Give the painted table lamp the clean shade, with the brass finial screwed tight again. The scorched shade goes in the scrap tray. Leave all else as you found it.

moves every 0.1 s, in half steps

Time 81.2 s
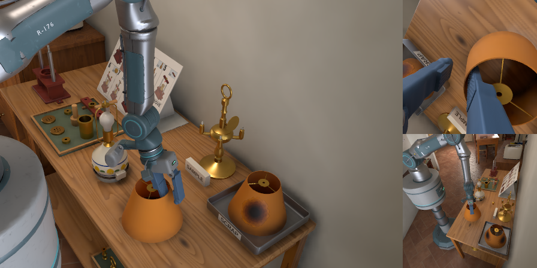C536 R491712453528595487414531541030e466556454

hold
R497498498500500500470
hold
hold
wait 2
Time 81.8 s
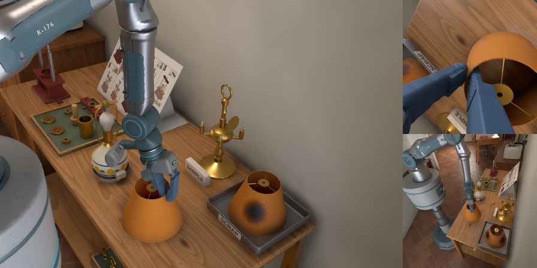C536 R491712453528595487414531541006e466556454

hold
hold
hold
R498492499
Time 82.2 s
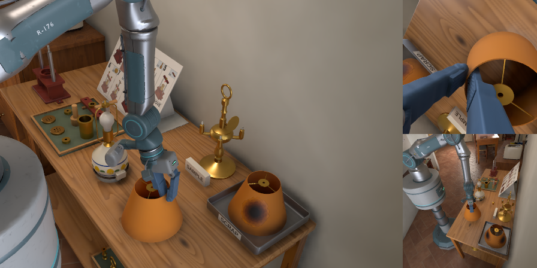C536 R491712453527595487414530541005e466556453

R498480499
R497456500
R496432499
R493408499
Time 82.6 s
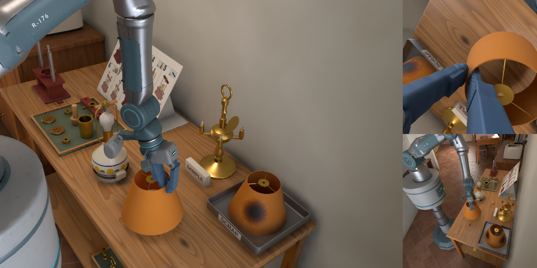C536 R491702453528595487414531541005e463548452

R493394502
R489386507
R487386510
R480386515497500500500
